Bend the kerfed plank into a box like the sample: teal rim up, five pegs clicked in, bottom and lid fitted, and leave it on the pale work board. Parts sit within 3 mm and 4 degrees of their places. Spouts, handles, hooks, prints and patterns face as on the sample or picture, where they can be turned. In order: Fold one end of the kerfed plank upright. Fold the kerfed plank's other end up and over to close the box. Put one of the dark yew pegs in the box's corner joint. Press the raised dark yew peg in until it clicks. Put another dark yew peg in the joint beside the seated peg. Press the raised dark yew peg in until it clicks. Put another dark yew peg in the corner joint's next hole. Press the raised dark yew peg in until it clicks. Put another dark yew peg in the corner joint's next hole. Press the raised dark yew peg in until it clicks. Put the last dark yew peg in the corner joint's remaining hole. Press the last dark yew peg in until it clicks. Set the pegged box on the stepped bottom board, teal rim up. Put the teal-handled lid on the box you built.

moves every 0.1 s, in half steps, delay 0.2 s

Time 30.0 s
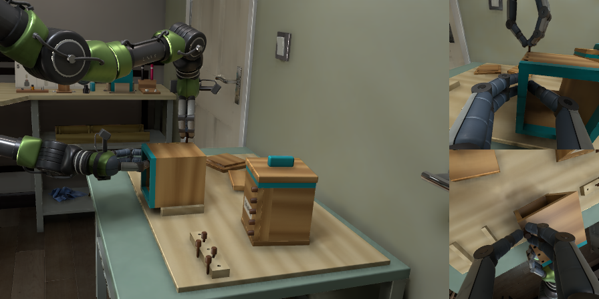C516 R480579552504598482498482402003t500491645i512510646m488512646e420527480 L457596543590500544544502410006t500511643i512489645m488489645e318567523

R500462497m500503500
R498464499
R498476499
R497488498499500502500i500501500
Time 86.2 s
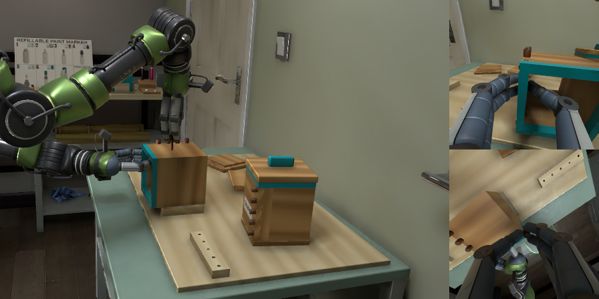C516 R473570516498599487485487402003t500490645i512509647m488512647e411550457 L458596542590500544544501410006t500511643i512489645m488489645e319567523

R438506593502488501500
R441504589500488500500
R452504572501490498500
R465502551501492498500
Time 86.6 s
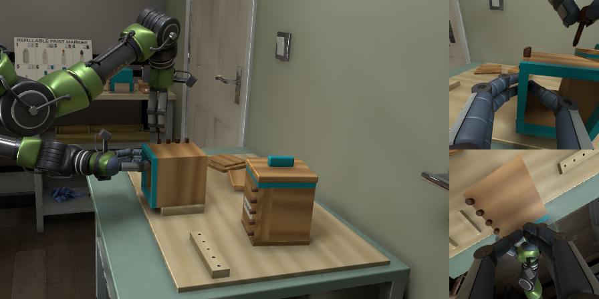C516 R464570531499599487493487401003t500490645i512509647m488512647e408547464 L458596543590500544544501410006t500511643i512489645m488489645e319567523

R480500525
hold
R497498500
hold
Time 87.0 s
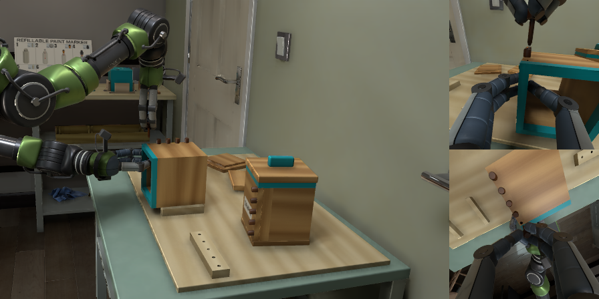C516 R456571543500599487498487401003t500490645i512509647m488512647e406545470 L458596543590500544544501410006t500511643i512489645m488489645e319567523

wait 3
R498498496
R499498494
hold
hold
